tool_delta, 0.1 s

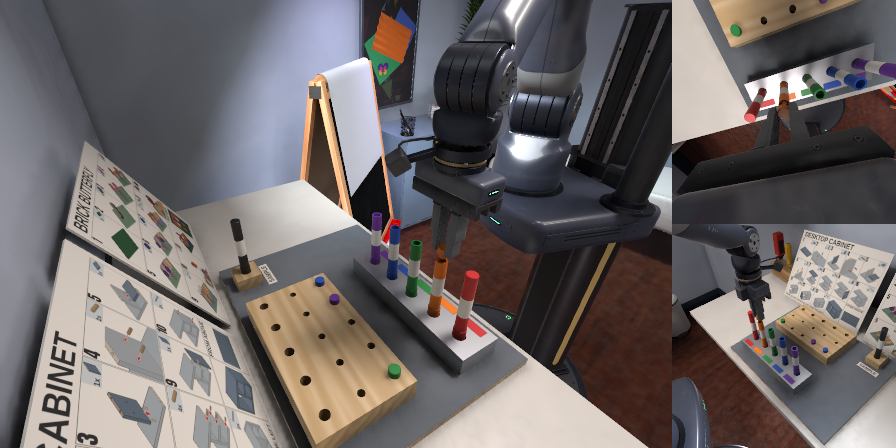R 150 285 404, 0 100 0, -50 0 86, 17. Base. Camera 471, -2 52 85, 100 3 0

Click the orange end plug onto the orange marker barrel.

R500501503500500500483 B500500500
